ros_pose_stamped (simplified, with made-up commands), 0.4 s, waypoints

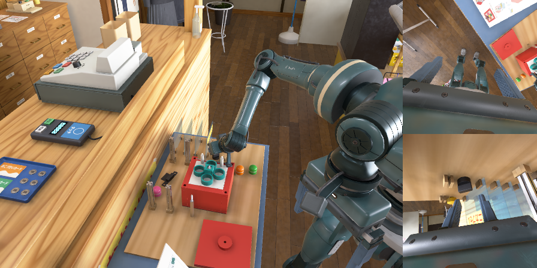R 252 -567 65, -3 -71 -71, 100 -5 1, 37. L 406 94 448, 0 0 -100, 0 -100 0, 110. Base. Camera 717 275 876, -34 -72 -61, -91 42 1
right_pose: {position: {x: 0.2520, y: -0.5667, z: 0.0648}, orientation: {x: 0.672, y: 0.634, z: -0.274, w: 0.267}}
right_gripper: {position: 0.0374}
left_pose: {position: {x: 0.4057, y: 0.0941, z: 0.4483}, orientation: {x: 1.000, y: 0.001, z: 0.000, w: 0.000}}
left_gripper: {position: 0.1100}
base: {forward: 0.0000, left: 0.0000, turn_left: 0.000}

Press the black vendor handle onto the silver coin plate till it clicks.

right_pose: {position: {x: 0.2466, y: -0.5708, z: 0.0356}, orientation: {x: 0.669, y: 0.639, z: -0.269, w: 0.269}}
left_pose: {position: {x: 0.4058, y: 0.0940, z: 0.4483}, orientation: {x: 1.000, y: 0.001, z: 0.000, w: 0.000}}
base: {forward: 0.0000, left: -0.0001, turn_left: 0.000}
